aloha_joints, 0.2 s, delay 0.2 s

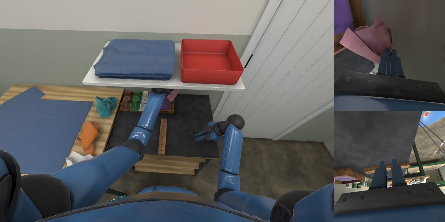R joints 12 2 110 41 -115 -85, 430 -157 89, 0 60 -80, -100 0 0, 15. L joints -17 30 77 2 -51 -92, 761 7 178, 79 -26 -56, 53 -17 83, 4. Torso joints 619. Head 3 54. Camera 103 4 794, 58 3 -81, 5 -100 0
[-0.291, 0.520, 1.348, 0.027, -0.890, -1.601, 0.04, 0.215, 0.035, 1.925, 0.708, -2.005, -1.490, 0.16, 0.619, 0.051, 0.950]

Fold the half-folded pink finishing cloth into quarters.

[-0.339, 0.545, 1.296, -0.041, -0.871, -1.525, 0.00, 0.214, 0.035, 1.925, 0.708, -2.005, -1.490, 0.16, 0.619, 0.053, 0.949]
